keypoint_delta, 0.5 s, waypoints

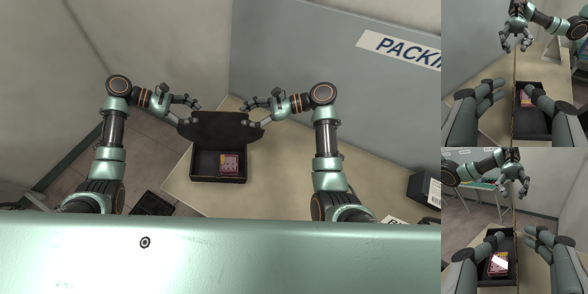R 85 517 392, -91 42 4, 5 1 100, 32, tips 0 -25 145, 12 24 147, -12 23 147. L -88 516 400, 91 42 -5, -5 0 -100, 32, tips 0 25 145, 12 -24 147, -12 -24 146. Base. Head 2 62. Camera 1593, 0 88 47, 100 0 0

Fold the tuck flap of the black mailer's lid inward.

R501500499500500495501500504t500500500i500500500m500500500 L500500499499500496500500505t500500500i500500500m500500500 B500500500
